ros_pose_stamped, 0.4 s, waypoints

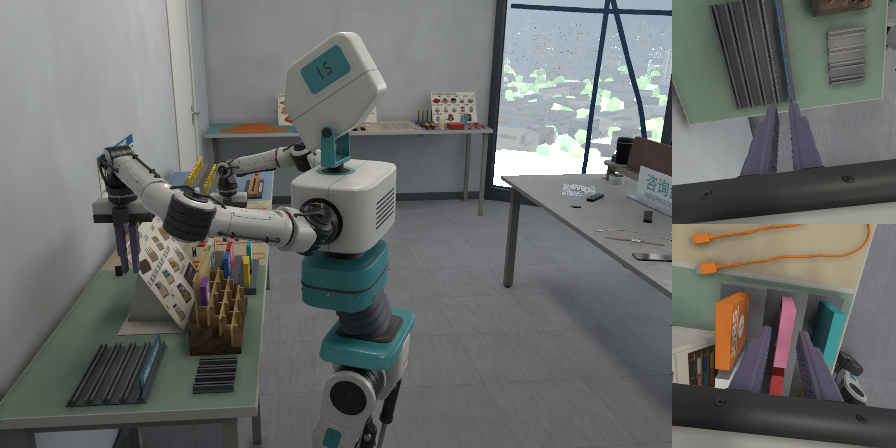R 615 -376 132, 0 -1 -100, -91 -42 0, 32. L 451 370 322, 1 -1 -100, -91 -42 -1, 14. Base. Camera -471 1466 864, 33 -89 -31, -94 -34 0
right_pose: {position: {x: 0.6155, y: -0.3757, z: 0.1316}, orientation: {x: 0.843, y: -0.538, z: 0.001, w: 0.003}}
right_gripper: {position: 0.0320}
left_pose: {position: {x: 0.4506, y: 0.3703, z: 0.3222}, orientation: {x: 0.842, y: -0.540, z: 0.005, w: 0.000}}
left_gripper: {position: 0.0137}
base: {forward: 0.0000, left: 0.0000, turn_left: 0.000}

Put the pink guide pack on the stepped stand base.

right_gripper: {position: 0.0000}
left_pose: {position: {x: 0.4506, y: 0.3703, z: 0.3224}, orientation: {x: 0.842, y: -0.540, z: 0.005, w: 0.000}}
